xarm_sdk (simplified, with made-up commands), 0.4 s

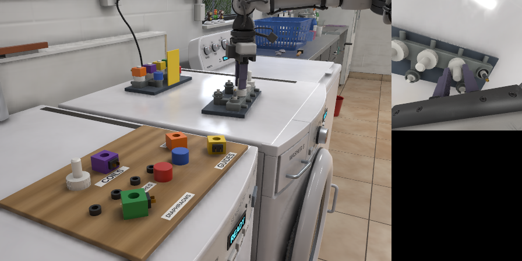R 691 -246 74, 0 0 -100, -61 79 1, 25. Base. Camera 342 712 317, 43 -83 -36, -89 -46 0
arm.set_servo_cartesian([690.5, -246.3, 73.8, 179.7, -0.1, -142.4])
arm.set_gripper_position(193)
base.move(0.0, 0.0, 0.0)

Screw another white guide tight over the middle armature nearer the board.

arm.set_servo_cartesian([690.0, -245.6, 74.5, 179.6, -0.2, -129.7])
arm.set_gripper_position(192)
base.move(-0.1, -0.1, 0.0)
